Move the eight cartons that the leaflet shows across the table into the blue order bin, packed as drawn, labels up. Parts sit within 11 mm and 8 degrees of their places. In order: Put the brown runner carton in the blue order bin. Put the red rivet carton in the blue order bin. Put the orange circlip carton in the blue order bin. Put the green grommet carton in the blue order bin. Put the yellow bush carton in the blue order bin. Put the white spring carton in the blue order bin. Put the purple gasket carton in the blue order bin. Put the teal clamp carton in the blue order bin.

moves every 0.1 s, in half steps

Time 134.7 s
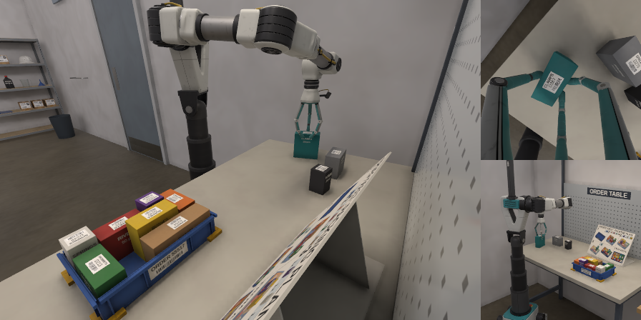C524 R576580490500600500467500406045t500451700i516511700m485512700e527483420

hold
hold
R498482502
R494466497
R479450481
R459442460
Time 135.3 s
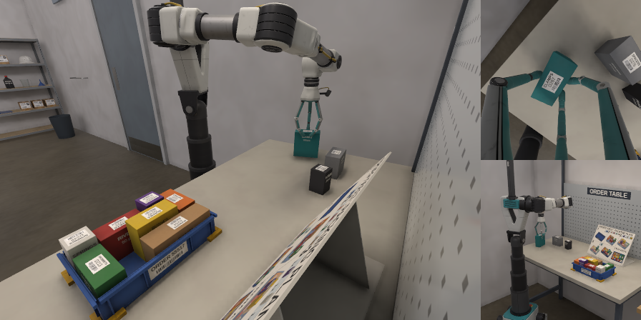C524 R576577489500600500467500406045t500450700i516510700m486511700e526481419

R442444439500502500500
R435454432502504500500
R442466441
R454478457
R473486476500502502500
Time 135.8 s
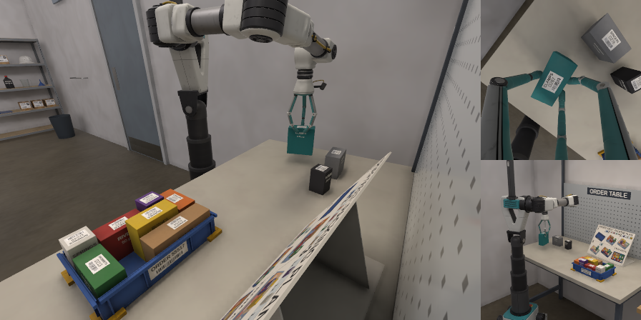C524 R565569477501600500465501406045t500450700i516510700m486511700e517476404

R487490490
hold
hold
hold
R487492492
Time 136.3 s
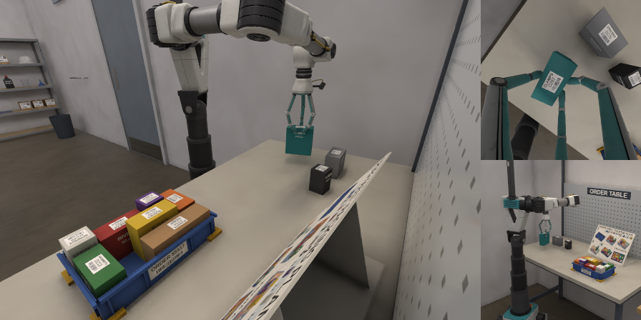C524 R564569475500600500465500406045t500450700i516510700m486511700e516476403

R475490478500502500500
R454486455
R437482436500504498500e433486431
R420480415500506500500e412480414
R409478404500506500500
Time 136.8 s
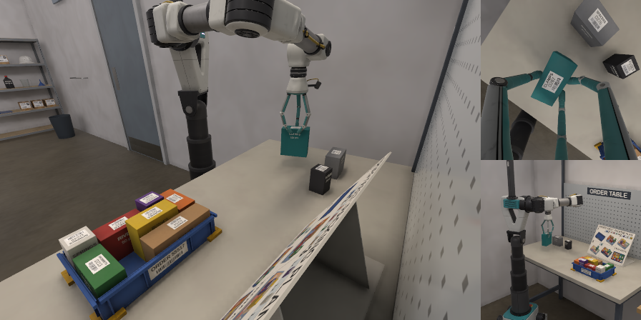C524 R555567466501600500463500407045t500450700i516510700m486511700e507474394

R402476397500506500500
R398474396500506500500
R398474394500508502500
R398474396500508502500
R398474396500508502500e341494438
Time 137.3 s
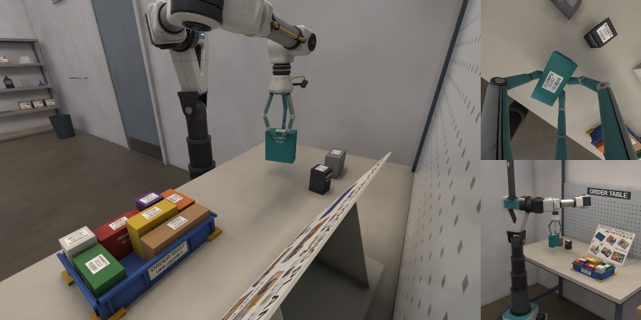C524 R536563444501600500459500409045t500450700i516510700m486511700e482472376

R398474396e330496446
R398474396500506502500e324500458
R398474396500506502500e320508471
R400474396500508502500
R398476394
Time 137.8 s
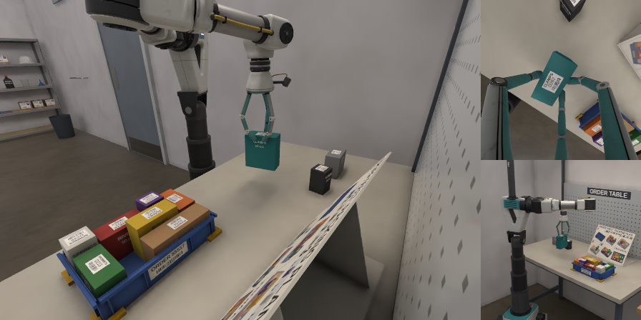C524 R516559422500600500454500411045t500450700i516510700m486511700e448472368

R398476396500506500500
R398474394500506500500
R400474396500508500500
R400474396498508502500
R400474396498508502500e352528555
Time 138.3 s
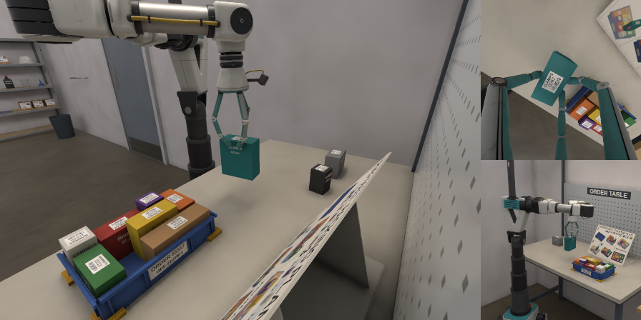C524 R497555400500600500450501413045t500450700i516510700m486511700e413476372

R398474394e359532562
R398474394500506500500
R398474394500508500500
R398476396500508500500
R398474396500508502500e419516559
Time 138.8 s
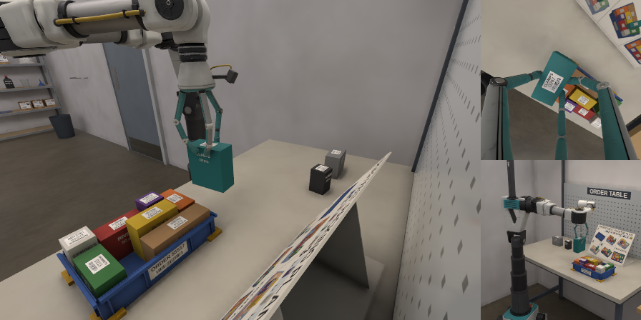C524 R477551378500600500446501416045t500450700i516510700m486511700e388481384

R398476394498506502500
R400476394498506502500
R400478394498506500500e453504542
R398480394500508500500e462504535
R398484394500508500500e472506528
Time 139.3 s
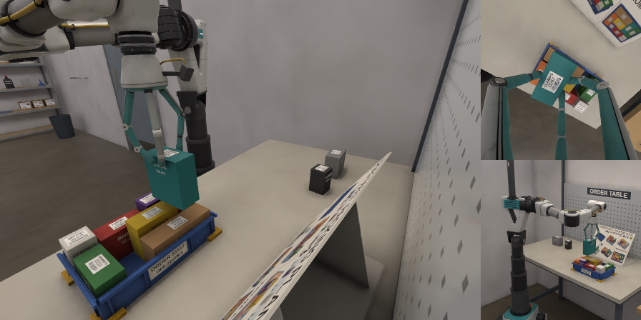C524 R457547357500600500443500418045t500450700i516510700m486511700e376483394

R400490394e479502521
R409500404498506502500e488500512
R422508416498506502500
R442518439
R461524460
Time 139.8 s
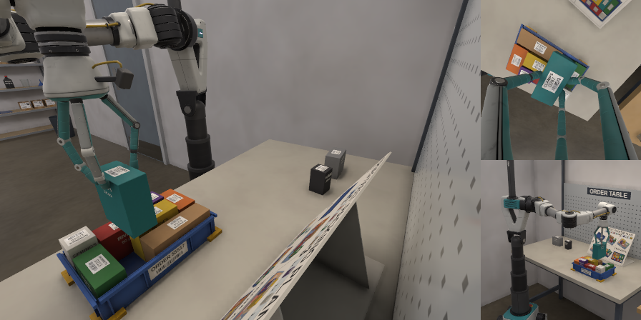C524 R440548337500600500439500421045t500450700i516510700m486511700e373483397

R481518481498502500500
hold
hold
hold
hold
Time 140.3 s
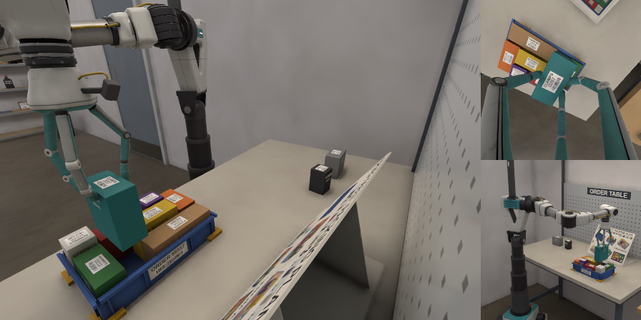C524 R437551335500600499438500421045t500450700i516510700m486511700e372483398

hold
hold
R504494503
R506494503
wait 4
R498498502
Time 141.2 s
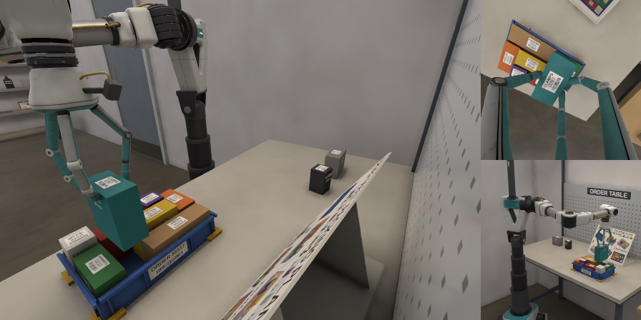C524 R437551334500600499438499421045t500450700i516510700m486511700e373483397

R496502497502502498500
R494512497
R498520500
R500534502e507516495
R501548504e509520493
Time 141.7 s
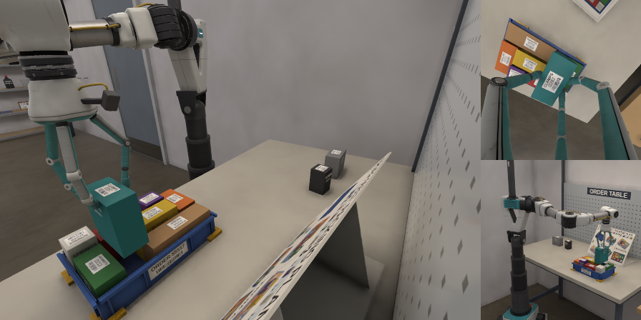C524 R437556334500600500438501422045t500450700i516510700m486511700e373483397

R502564502e507524497
R500576502e509524495
R502578502e509522495
R501574504e514520490
R501564504e511516492
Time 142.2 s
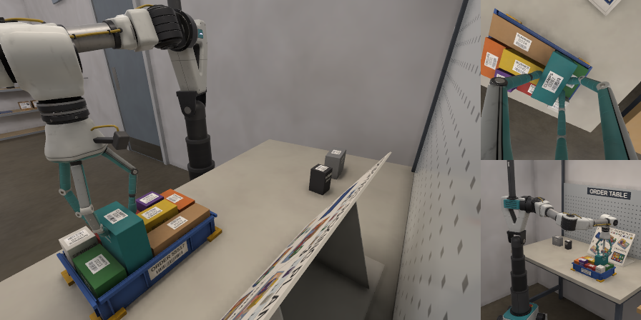C524 R437571334500600501438501422045t500450700i516510700m486511700e373488397

R501554504e511516492
R502540502e511514492
R502528502e509510493
Re509508493
hold
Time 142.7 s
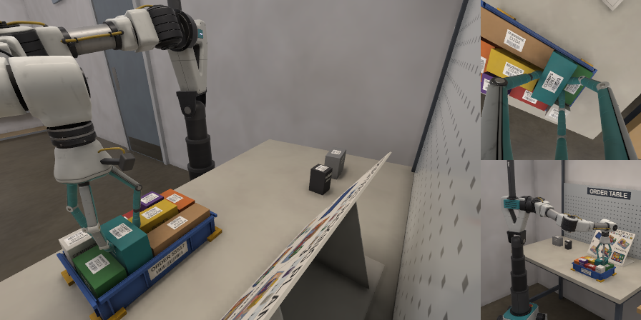C524 R437579334500600500438501422045t500450700i516510700m486511700e374490397

hold
R499496504
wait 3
Rt500487500i511507500m489507500
Rt500479499i510506500m490506500
Rt500479499i510506499m490506499
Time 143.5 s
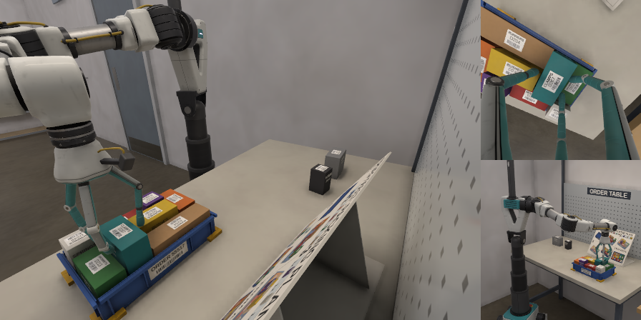C524 R437579334501600500438501422068t500435700i524515700m478516700e374490397

R502498502t500490499i511507500m490505500
R502500502t500505500i505503500m494502500
Rt500509500i502501500m496500500
Rt500508501i498498500
Rt500504500
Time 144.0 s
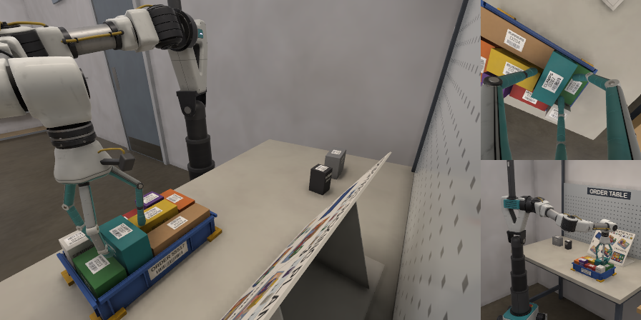C524 R437579334501600501438501422073t500438700i529517700m471517699e374490397

Rm500499500
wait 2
R502484502
R502470502
R501448504
R501430506e498490500
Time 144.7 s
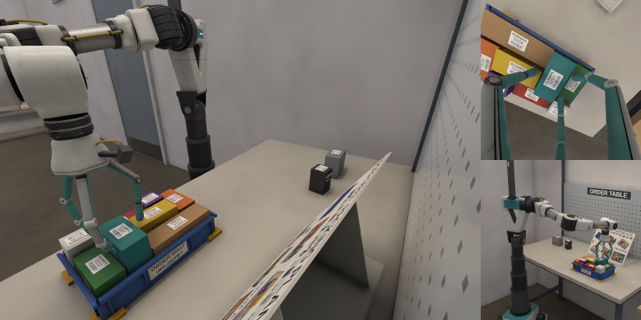C524 R437575334501600500438501422072t500439699i529517700m471517699e374489397

R502412516e493484503
R502402529e489484508
R502408541e484482514
R503422549e484488516
R503444547
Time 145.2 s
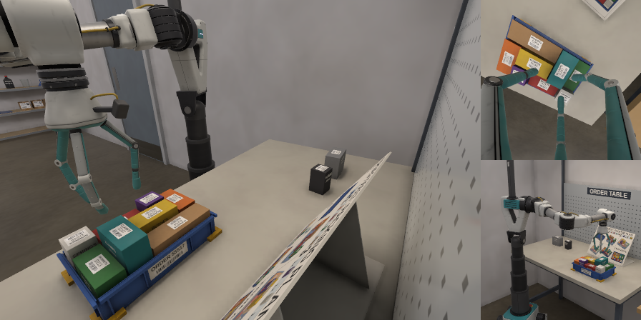C524 R437558340501600500438501422072t500439699i529517700m471517699e370485400

R502462541
R502478527
hold
hold
hold
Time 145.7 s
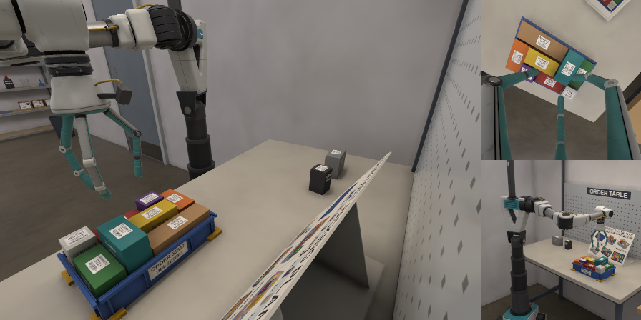C524 R437554344501600500438501422072t500439699i529517700m471517699e368484402

hold
hold
hold
hold
hold
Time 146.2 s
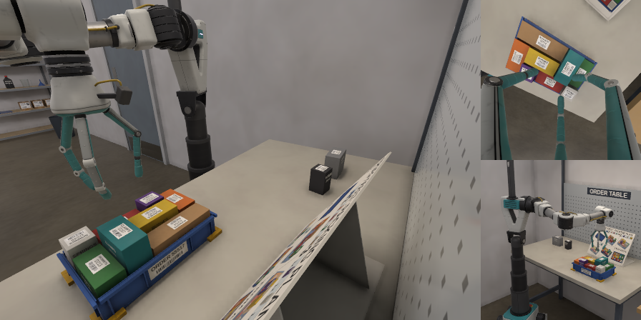C524 R437554344501600500438501422072t500439699i529517700m471517699e368484402

done
